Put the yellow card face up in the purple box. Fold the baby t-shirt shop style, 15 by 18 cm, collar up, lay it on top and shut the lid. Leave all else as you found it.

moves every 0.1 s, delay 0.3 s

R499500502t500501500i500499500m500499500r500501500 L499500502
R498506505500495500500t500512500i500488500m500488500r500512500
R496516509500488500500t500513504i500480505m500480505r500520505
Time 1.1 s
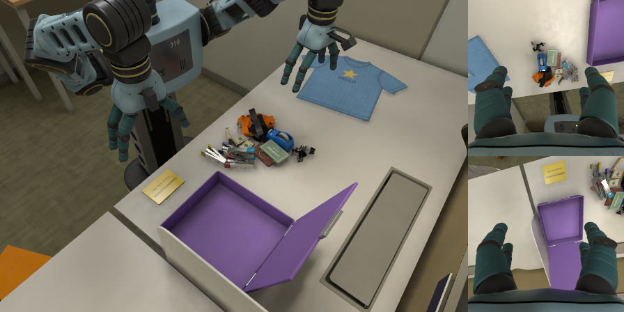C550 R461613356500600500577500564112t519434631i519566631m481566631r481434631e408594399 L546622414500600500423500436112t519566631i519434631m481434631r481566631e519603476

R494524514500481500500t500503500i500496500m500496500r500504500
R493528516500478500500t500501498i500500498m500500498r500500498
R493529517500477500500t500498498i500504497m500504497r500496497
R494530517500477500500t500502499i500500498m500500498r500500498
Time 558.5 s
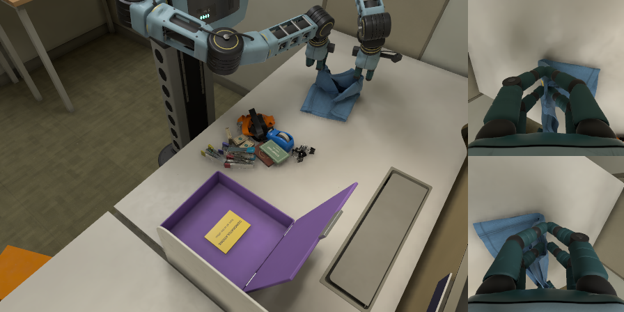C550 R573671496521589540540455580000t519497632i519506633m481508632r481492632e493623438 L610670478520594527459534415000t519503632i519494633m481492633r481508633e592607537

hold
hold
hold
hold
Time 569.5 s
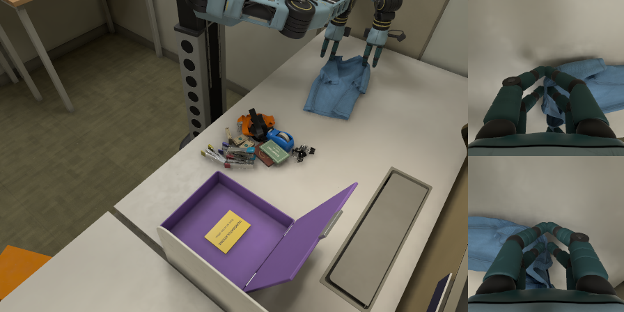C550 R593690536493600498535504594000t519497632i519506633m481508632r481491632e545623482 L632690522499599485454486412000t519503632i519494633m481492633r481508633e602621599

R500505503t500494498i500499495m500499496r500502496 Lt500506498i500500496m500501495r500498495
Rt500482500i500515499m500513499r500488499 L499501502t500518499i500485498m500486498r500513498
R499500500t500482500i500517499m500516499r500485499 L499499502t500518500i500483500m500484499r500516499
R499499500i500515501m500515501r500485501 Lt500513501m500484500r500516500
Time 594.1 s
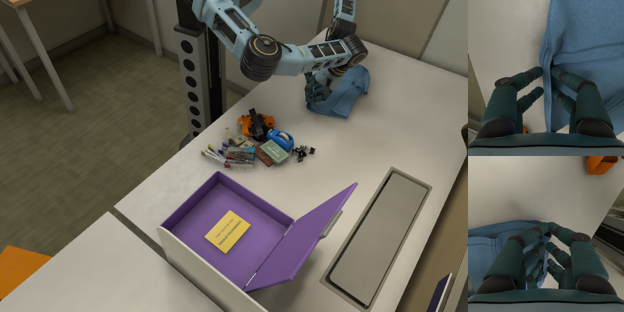C550 R568689472465592518413461532000t519498631i519508633m481506632r481492632e517625435 L576698503475597503589525462008t519513630i519489630m481489630r481513630e599628576

Lt500487494i500519490m500519490r500480490
Lt500483491i500525485m500525485r500474485
Li500524486
Lr500475486
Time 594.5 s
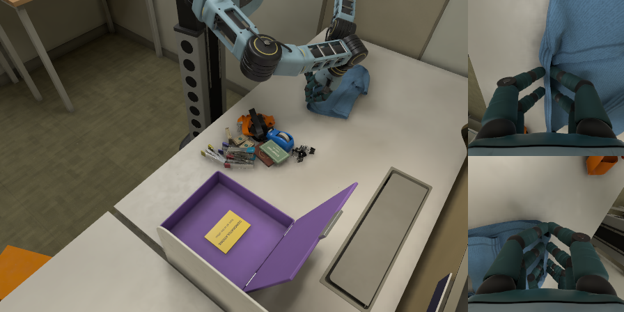C550 R568689472465592518413461531000t519498631i519508633m481506632r481492632e517625435 L576698503475597503589525462001t519509630i519493629m481493630r481509630e599628576

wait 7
L503494499501500502500
R499499500500500501500 L507488497502501504500
R499499500501500501500 L510484496502501505500
R499499500501500501500 L511483496503501505500
R499499500501500501500 L511483496503501506500
R500499500 L511483496503501506500
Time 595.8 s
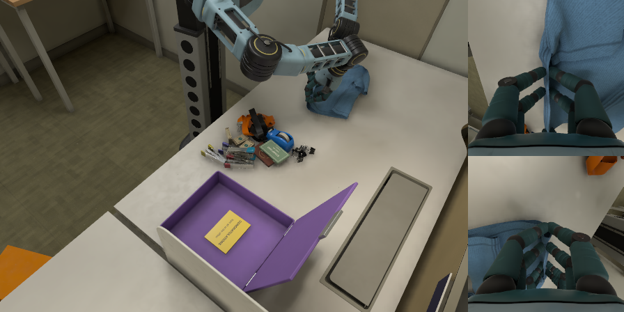C550 R568689472465592518414461532000t519498631i519508633m481506632r481492632e517625435 L577696503472596504588528462000t519509630i519493629m481493630r481509630e599628575

R505500498501500502500 L514489495502502506500
R510502496501501503500 L517496493502502505500
R513503494501501504500 L519501491502503505500
R514504494501501504500 L519504491502503505500
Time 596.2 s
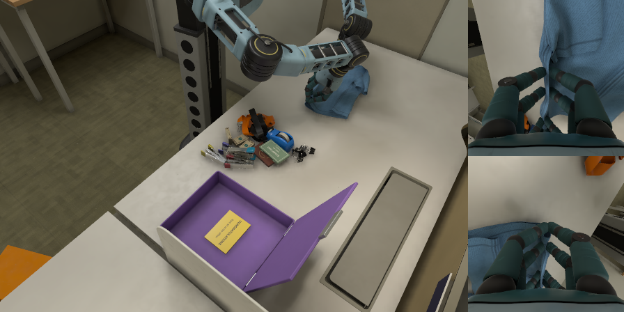C550 R568689472464591519414459531000t519498631i519508633m481506632r481492632e517626435 L581690501465593508586535462000t519509630i519493629m481493630r481509630e599626573

R513506495501501504500 L516506493502503504500
R511509496501502503500 L513508495502502503500
R510510496501501503500 L510509496501502502500
R509511496501501503500 L509509496501502502500
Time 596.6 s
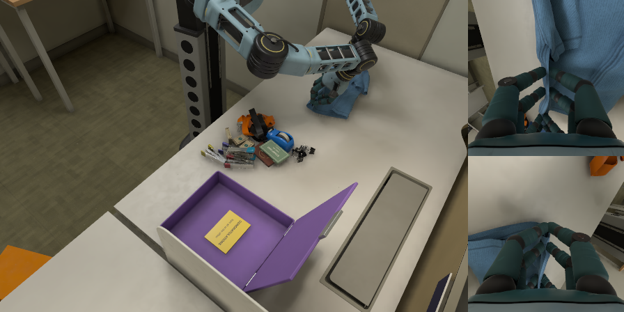C550 R573690470460589521416455531000t519498631i519508633m481506632r481492632e522626439 L588690498459591512582542461000t519509630i519493629m481493630r481509630e596626567

R509511496501501503500 L509510496501502502500
R508510497501501503500 L508509497
R506507498 L505506498501501501500
hold
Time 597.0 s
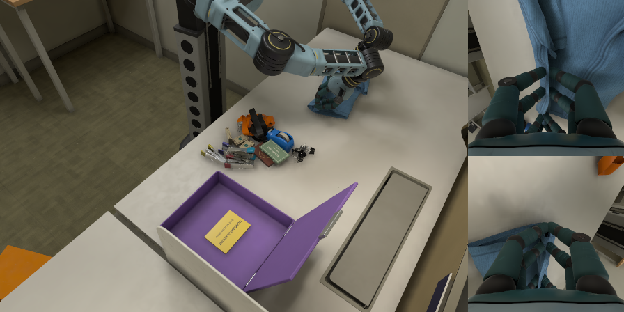C550 R577694468456587523419451532000t519498631i519508633m481506632r481492632e526627444 L592694496457589514579545459000t519509630i519493629m481493630r481509630e593627560

hold
hold
hold
L500500501
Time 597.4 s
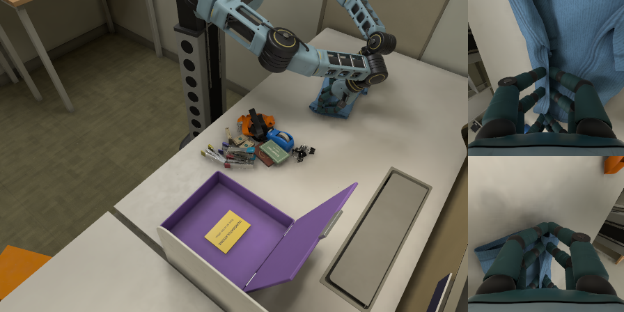C550 R579696468454585524420448532000t519498631i519508633m481506632r481492632e530628449 L594696495455588516578547459000t519509630i519493629m481493630r481509630e590628555

hold
hold
hold
hold
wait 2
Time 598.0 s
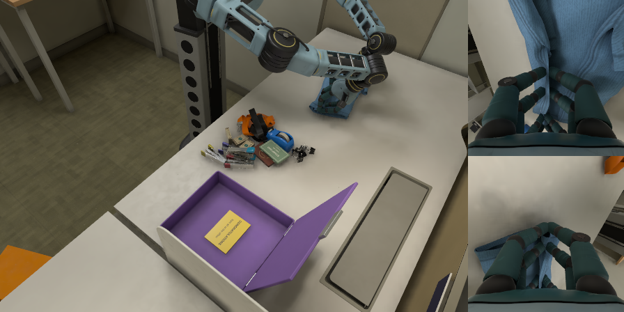C550 R579696468454586524420449532000t519498631i519508633m481506632r481492632e530628449 L594696495455588516578547459000t519509630i519493629m481493630r481509630e590628555

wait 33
L499499501499500499500
R499499500498500495500t500517490i500472483m500474483r500528483 L500499501498500496500t500487493i500520489m500521488r500479488
R500500499496500490500t500504495i500486491m500488492r500514492 L501499501496500492500t500495497i500508496m500508495r500491495
R501500499495500487500t500491499i500502497m500504498r500498498 L501499500494500490500t500505501i500494501m500494501r500504501
R501500499494500486500t500494500i500502499m500503499r500499499 L501499500494500489500t500508501i500489502m500489501r500509501
R502499499495500486500t500485500i500514500m500515499r500486499 L502499500494500490500t500515501i500481502m500482501r500517501
R502499499495500487500t500486501i500514501m500518500r500483500 L502499500495500490500t500511501i500486501m500487501r500513501
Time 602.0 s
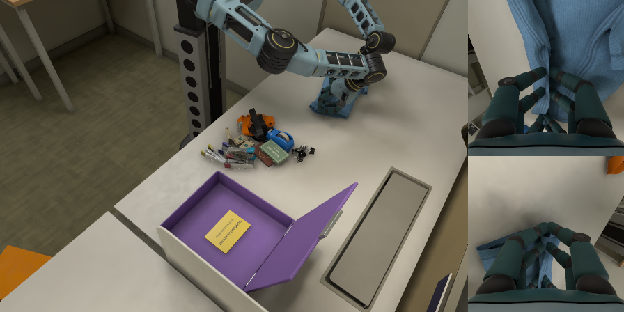C550 R579696467458588522418453533000t519497631i519507632m481506632r481492632e528628446 L594696495459590514580543458000t519510630i519493629m481493630r481509630e591627557

R502499499496500488500m500512500r500488500 L502499500495500491500t500506501i500493501m500493501r500507501
R502499500496500490500m500504500r500495500 L501499500495500491500t500501500i500498500
R501499500498500493500t500499500 L501500500
Rr500501500
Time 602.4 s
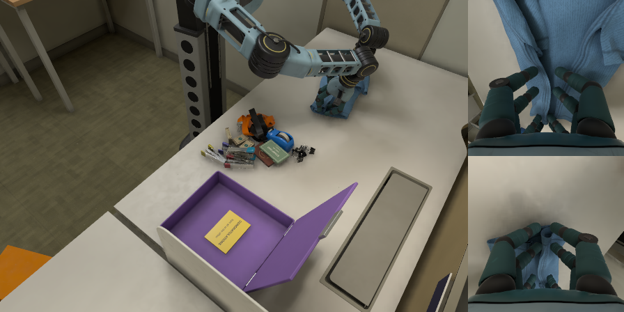C550 R580697466473595516412469535018t519482631i519516631m481518631r481482631e522627439 L595696495471595508584530455028t519522631i519479631m481478631r481521631e595626563

hold
hold
hold
R499498501 L499498501
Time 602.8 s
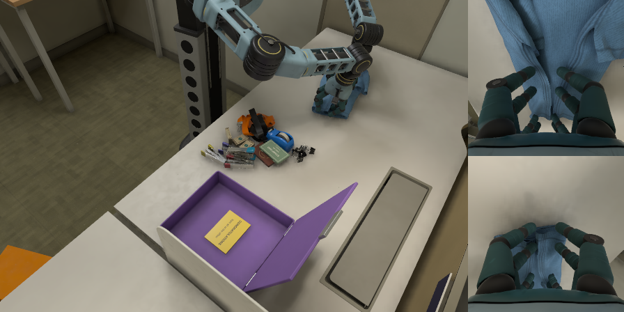C550 R581696466482598513409479536027t519478631i519522631m481522631r481477631e519626437 L596696494478598504586521454031t519523631i519477631m481476631r481523631e596625566

R499493501 L500492501
R500487500 L501486501
R500483499 L501482501
R500482500 L501481500
R500487500 L501486500
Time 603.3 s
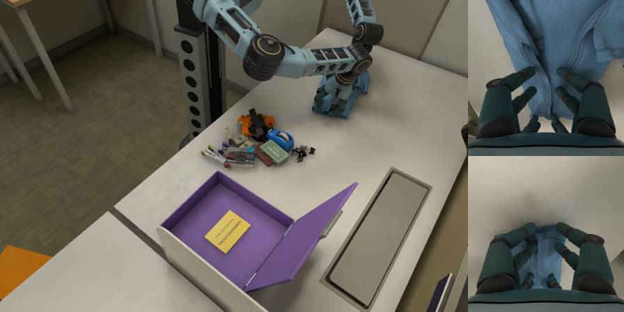C550 R581696466482598513409479536028t519478631i519522631m481522631r481478631e519626436 L596696494478598504586521454031t519523631i519477631m481476631r481523631e597625566

hold
hold
L499499501
hold
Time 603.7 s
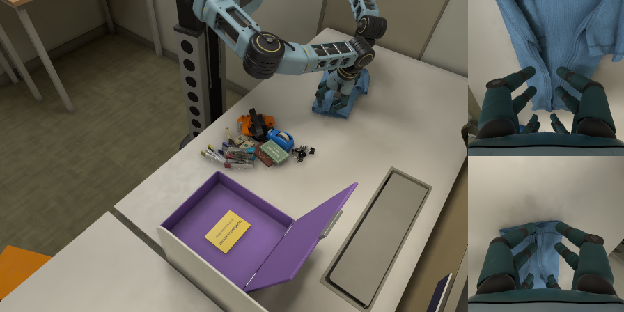C550 R581691466482598513409479536028t519478631i519522631m481522631r481478631e519624436 L597690494478598504587521454031t519523631i519477631m481476631r481523631e597622567

hold
R493490505498503497500t500499500i500501500m500501500r500499500 L505492504498499497500t500510500i500490500m500490500r500510500
R487480509497505494500 L510484506497499494500
R482472513496507492500 L514478508496499492500
R480471516497508493500t500496500i500504500m500503500r500496500 L515477509496499492500t500504500i500495500
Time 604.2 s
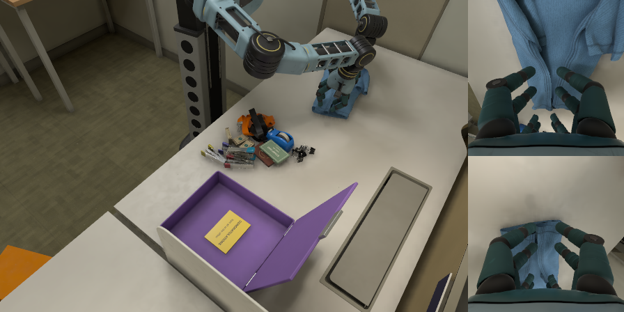C550 R581690466482598513409479536028t519478631i519522631m481522631r481478631e519624436 L597689494478598504586521454031t519523631i519477631m481476631r481523631e598622567

R479477524497512495500t500497500 L519485508497499493500t500509500i500491500m500491500r500509500
R478485534498517497500 L524494507498499494500
R477490543498520498500r500499500 L526500506498500495500
R477492546498521498500 L527502506498500495500i500497500
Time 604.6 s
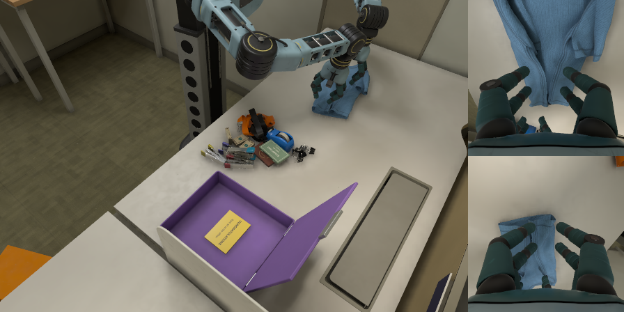C550 R577682469491599510411488543031t519476631i519523631m481523631r481477631e513621431 L601683496486599500588512455050t519533631i519467631m481467631r481533631e600618572

R476492547498522498500 L526503506498500494500
R476492547498522498500 L526503506498500494500
R476493547498522498500 L526503505498500494500
R478493544498520498500 L525503505498500494500
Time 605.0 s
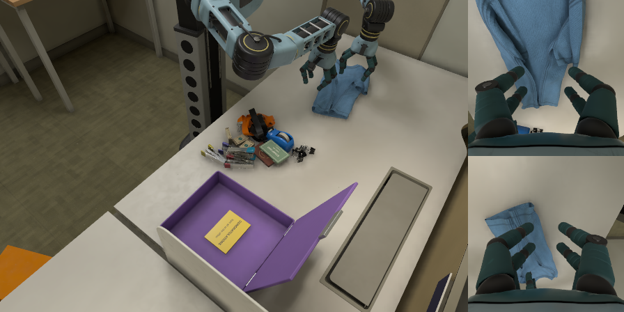C550 R570678482497600508422493562036t519474631i519526631m481526631r481474631e512620430 L610682498492600497589506455065t519541631i519460631m481460631r481540632e601617575

R485495531499514499500 L518502504
R492497516500508500500
hold
hold
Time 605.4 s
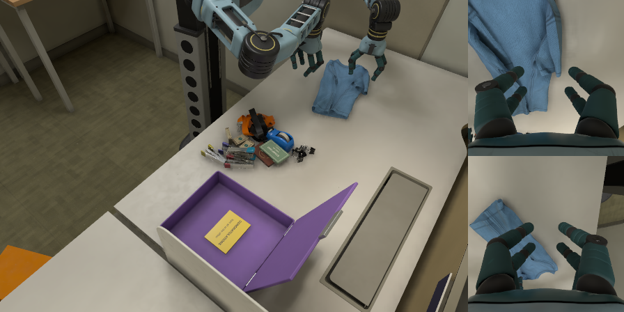C550 R562676497502600505440497580036t519474631i519526631m481526631r481474631e516622433 L619684499499600495589499455065t519541631i519460631m481460631r481540632e602617576

hold
hold
L497504495498500503500t500499500
L494509491497500507500
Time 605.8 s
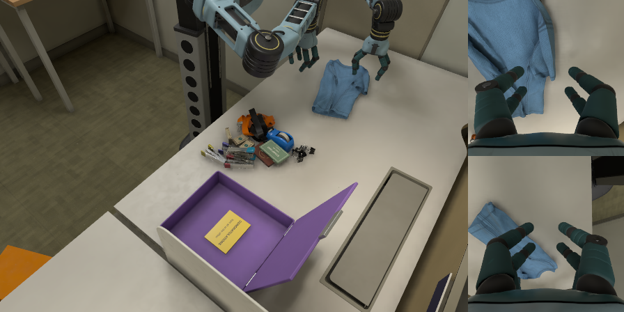C550 R560675501502600505445497584036t519474631i519526631m481526631r481474631e518622435 L622684500501600494589497455065t519541631i519460631m481460631r481540632e602617576

L492514487496500510500
L492515486496500511500
L492515486495499511500
L493515487495499510500
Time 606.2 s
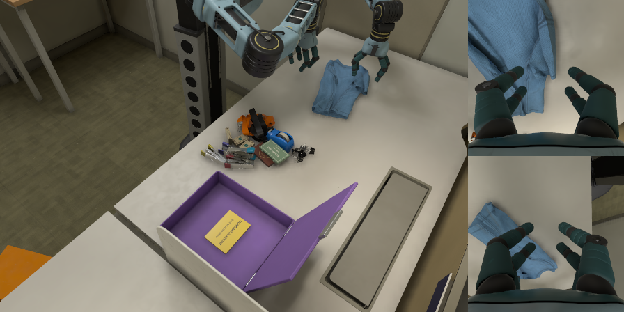C550 R560675501502600505445497584036t519474631i519526631m481526631r481474631e518622434 L621685498498600493589499455065t519541631i519460631m481460631r481540632e601618575

L494515491
L496515495498500503500
L498515499
L499514500t500494500i500506500m500505500r500495500
